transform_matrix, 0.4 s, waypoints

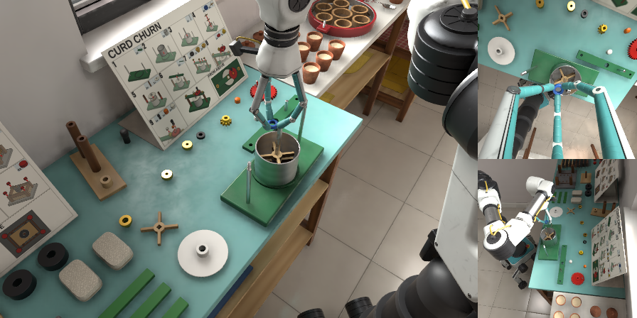R 207 -400 1016, 0 0 -100, -86 -51 0, 17, tips 0 -14 199, 14 8 199, -13 8 199. Base. Camera 401 134 1556, -14 -63 -76, -98 22 0
matrix: 0.507 -0.862 -0.003 0.207 -0.862 -0.507 -0.003 -0.400 0.002 0.004 -1.000 1.016; gripper: 0.017; thumb: 0.000 -0.014 0.199; index: 0.014 0.008 0.199; middle: -0.013 0.008 0.199
base: 0.000 0.000 0.000

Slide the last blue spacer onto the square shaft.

matrix: 0.518 -0.856 -0.009 0.202 -0.856 -0.518 -0.002 -0.403 -0.003 0.008 -1.000 1.015; gripper: 0.003; thumb: 0.000 -0.005 0.196; index: 0.000 0.000 0.194; middle: 0.000 0.003 0.195
base: 0.000 0.000 0.001
